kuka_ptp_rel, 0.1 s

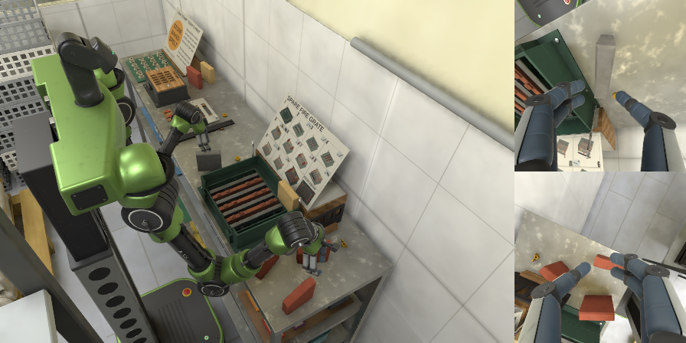R joints 31 14 131 28 -107 131, 483 -425 244, 15 -26 -95, -87 -49 0, 27, tips 0 -23 145, 12 22 146, -12 22 146. L joints 20 -4 135 -16 -95 -137, 434 354 152, 20 -16 -97, 42 90 -6, 44, tips 0 31 145, 12 -30 147, -12 -30 147. Torso joints 678. Base. Camera 26 -853 1247, 34 62 -71, 88 -48 1

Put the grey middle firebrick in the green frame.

L: PTP_REL {A1 0.04, A2 -0.18, A3 -0.14, A4 0.03, A5 0.32, A6 0.07}
L: GRIP(44.3)
